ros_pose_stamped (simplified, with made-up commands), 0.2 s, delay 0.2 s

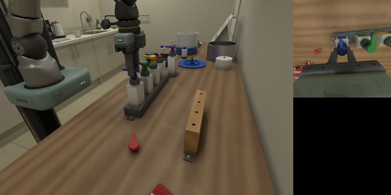R 497 13 162, 0 0 -100, 3 100 0, 28. Base. Camera 730 -422 330, -35 80 -49, 93 37 -7
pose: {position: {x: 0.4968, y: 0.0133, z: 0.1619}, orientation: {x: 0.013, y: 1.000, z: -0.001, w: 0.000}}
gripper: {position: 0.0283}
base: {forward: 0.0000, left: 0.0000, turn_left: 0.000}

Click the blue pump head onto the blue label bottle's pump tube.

pose: {position: {x: 0.4962, y: 0.0131, z: 0.1572}, orientation: {x: 0.013, y: 1.000, z: -0.001, w: -0.002}}
gripper: {position: 0.0424}
base: {forward: 0.0000, left: 0.0001, turn_left: 0.000}
